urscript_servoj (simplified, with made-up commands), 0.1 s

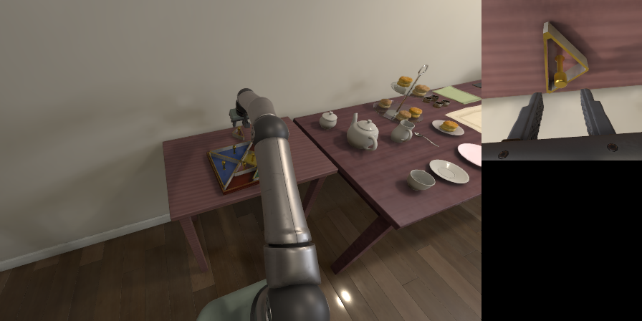R joints 15 62 7 46 -1 45 -12, 836 -154 78, 47 -1 -88, 2 100 0, 42. Torso joints 435. Camera 10 123 669, 67 -23 -70, -33 -94 0
servoj([0.2626, 1.0833, 0.1210, 0.8036, -0.0120, 0.7770, -0.2109])
rq_move(158)
set_torso([0.435])

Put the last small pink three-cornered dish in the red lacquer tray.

servoj([0.2628, 1.0900, 0.1211, 0.8078, -0.0121, 0.7660, -0.2123])
